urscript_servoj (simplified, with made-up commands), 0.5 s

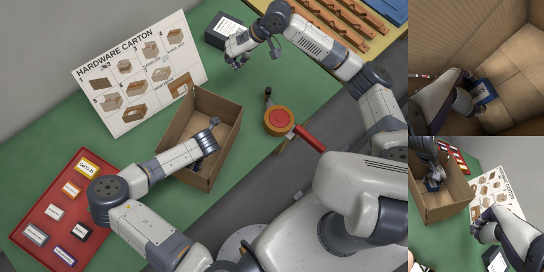R joints 57 37 -44 85 79 -80 -31, 606 -175 1038, -2 -3 -100, 42 91 -4, 0, tips 15 42 124, 21 51 126, 4 50 125, -13 51 122, -28 53 110. L joints 74 24 -110 101 53 -85 119, 456 97 842, -30 -3 -95, -79 -56 26, 52, tips 15 -12 125, 24 -79 126, 7 -79 126, -10 -42 56, -22 -41 51. Torso joints 780. Base. Camera 103 247 2030, 33 -19 -93, -52 -86 0
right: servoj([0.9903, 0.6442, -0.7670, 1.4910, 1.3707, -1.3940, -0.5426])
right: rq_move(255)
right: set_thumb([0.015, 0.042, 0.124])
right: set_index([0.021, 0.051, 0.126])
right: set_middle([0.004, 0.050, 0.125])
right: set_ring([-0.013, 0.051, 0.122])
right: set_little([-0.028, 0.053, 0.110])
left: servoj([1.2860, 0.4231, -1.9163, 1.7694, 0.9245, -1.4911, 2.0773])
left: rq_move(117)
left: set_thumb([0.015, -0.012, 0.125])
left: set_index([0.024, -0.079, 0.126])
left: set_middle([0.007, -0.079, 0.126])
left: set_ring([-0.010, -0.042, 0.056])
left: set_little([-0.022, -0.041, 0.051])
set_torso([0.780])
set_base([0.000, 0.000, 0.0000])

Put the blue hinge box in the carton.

right: set_thumb([0.015, 0.044, 0.123])
right: set_index([0.021, 0.048, 0.125])
right: set_middle([0.004, 0.049, 0.125])
right: set_ring([-0.013, 0.052, 0.122])
right: set_little([-0.028, 0.053, 0.109])
left: servoj([1.2703, 0.4185, -1.9213, 1.7522, 0.9088, -1.4794, 2.0775])
left: rq_move(105)
left: set_thumb([0.015, -0.008, 0.125])
left: set_index([0.024, -0.082, 0.126])
left: set_middle([0.007, -0.082, 0.126])
left: set_ring([-0.010, -0.041, 0.056])
left: set_little([-0.021, -0.041, 0.052])
set_base([0.000, 0.000, 0.0001])
